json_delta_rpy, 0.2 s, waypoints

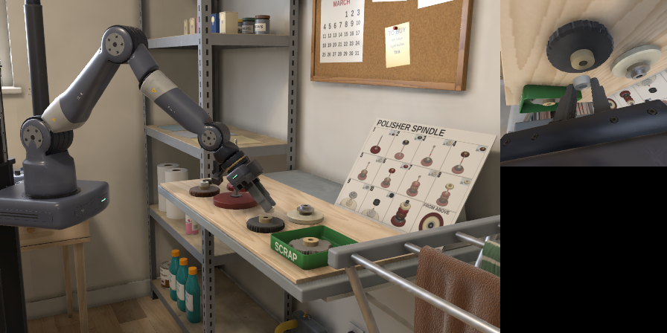R 719 -56 917, 65 -6 -75, 9 100 0, 24. Base. Camera 950 -1282 1277, -22 95 -21, 97 22 0

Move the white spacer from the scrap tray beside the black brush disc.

{"arm": {"position": {"x": -9.8, "y": 11.2, "z": -0.8}, "rotation": {"roll": 0.1, "pitch": 0.0, "yaw": 0.9}, "grip": 0.14}}
